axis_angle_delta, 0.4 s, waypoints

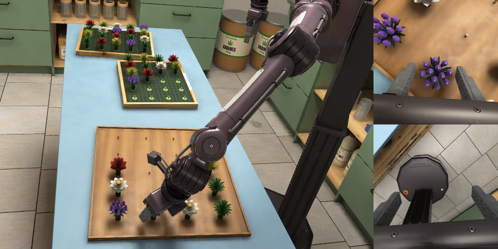R 307 -155 205, 0 0 -100, 0 -100 0, 110. L 248 758 41, 39 -15 -91, -35 -94 0, 62. Base. Camera -7 1368 780, 27 -77 -57, -90 -42 14

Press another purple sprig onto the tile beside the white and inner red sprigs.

right position: 0.0 -0.1 0.0
left position: 0.0 0.1 0.1; rotation: -0.26 0.15 0.95 0.9; gripper: 3.4
base: 0.0 0.0 0.0
